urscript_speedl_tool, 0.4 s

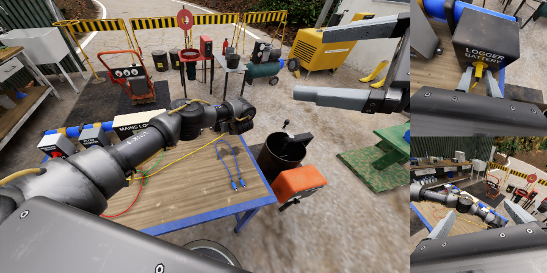R 168 89 227, -72 28 64, 52 -39 76, 110. L 116 572 590, -17 72 68, 97 1 24, 29. Base. Head 16 48. Camera 635, 0 74 67, 100 0 0

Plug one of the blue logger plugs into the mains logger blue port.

speedl(in_tool([0.000, 0.000, 0.000, 0.00, 0.00, 0.00]), a=5) # right
rq_move(0) # right
speedl(in_tool([-0.019, -0.003, -0.079, -0.38, 0.00, 0.39]), a=5) # left
rq_move(187) # left
set_base([0.000, 0.000, 0.000])
set_head([0.00, 0.00])
